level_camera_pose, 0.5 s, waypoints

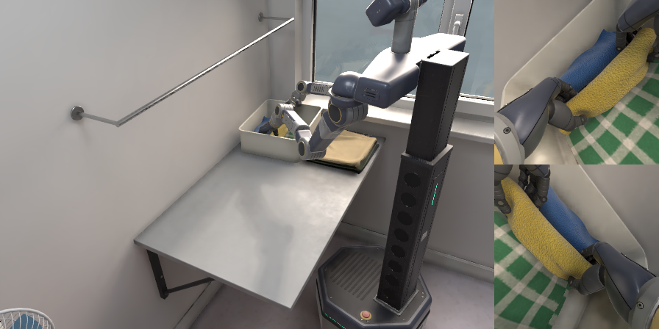R 129 1016 1862, 4 100 1, -99 3 16, 22, tips 16 30 124, 21 67 126, 4 66 125, -12 65 122, -28 67 109. L 50 1011 1702, 9 99 6, 78 -3 -62, 28, tips 16 -24 125, 21 -68 126, 4 -67 126, -12 -66 122, -28 -66 110. Base. Camera 1808, -4 56 83, 100 7 0
R532754716504600501401503516022t500500500i500500500m500500500r500500500l500500500 L513753675509599506578497438028t500500500i500500500m500500500r500500500l500500500 B500500500

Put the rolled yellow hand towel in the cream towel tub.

R533754715504600501401503516041t499488501i500509500m500510501r500512500l500512500 L513753675508599507578498438046t499510499i500489500m500489500r500487500l501486500
